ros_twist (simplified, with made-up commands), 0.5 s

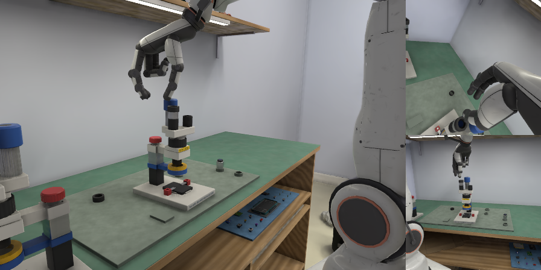R 570 130 311, 4 6 -100, 65 76 7, 37, tips 21 37 177, 34 96 178, 9 95 178, -14 57 94, -30 55 84. Base. Camera -117 462 359, 80 -56 -21, -57 -82 1

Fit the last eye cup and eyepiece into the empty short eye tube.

twist: {linear: {x: 0.113, y: 0.171, z: -0.094}, angular: {x: -0.03, y: 0.03, z: -0.63}}
gripper: {position: 0.037}
thumb: {thumb_x: 0.000, thumb_y: 0.000, thumb_z: 0.000}
index: {index_x: 0.000, index_y: 0.000, index_z: 0.000}
middle: {middle_x: 0.000, middle_y: 0.000, middle_z: 0.000}
ring: {ring_x: 0.000, ring_y: 0.000, ring_z: 0.000}
little: {little_x: 0.000, little_y: 0.000, little_z: 0.000}
cmd_vel: {linear: {x: 0.000, y: 0.000}, angular: {z: 0.000}}
